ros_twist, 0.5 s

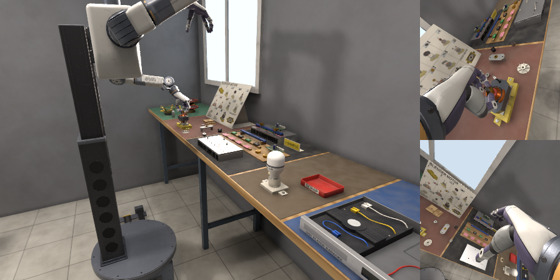R 449 47 1373, 0 0 -100, 100 0 0, 96, tips 15 -12 123, 21 106 124, 4 106 125, -13 107 122, -28 104 102. L 435 338 898, -2 -7 -100, -72 70 -4, 6, tips 17 -32 106, 18 -60 108, 7 -45 64, -10 -42 57, -22 -41 52. Camera -48 -1210 1237, 38 87 -31, 91 -40 -3

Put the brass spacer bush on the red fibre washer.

right_twist: {linear: {x: 0.000, y: 0.000, z: 0.000}, angular: {x: 0.00, y: 0.00, z: 0.00}}
right_gripper: {position: 0.096}
right_thumb: {thumb_x: 0.000, thumb_y: 0.000, thumb_z: 0.000}
right_index: {index_x: 0.000, index_y: 0.000, index_z: 0.000}
right_middle: {middle_x: 0.000, middle_y: 0.000, middle_z: 0.000}
right_ring: {ring_x: 0.000, ring_y: 0.000, ring_z: 0.000}
right_little: {little_x: 0.000, little_y: 0.000, little_z: 0.000}
left_twist: {linear: {x: 0.001, y: 0.000, z: -0.014}, angular: {x: 0.00, y: 0.00, z: 0.00}}
left_gripper: {position: 0.002}
left_thumb: {thumb_x: 0.000, thumb_y: 0.000, thumb_z: 0.000}
left_index: {index_x: 0.000, index_y: 0.000, index_z: 0.000}
left_middle: {middle_x: 0.000, middle_y: 0.000, middle_z: 0.000}
left_ring: {ring_x: 0.000, ring_y: 0.000, ring_z: 0.000}
left_little: {little_x: 0.000, little_y: 0.000, little_z: 0.000}
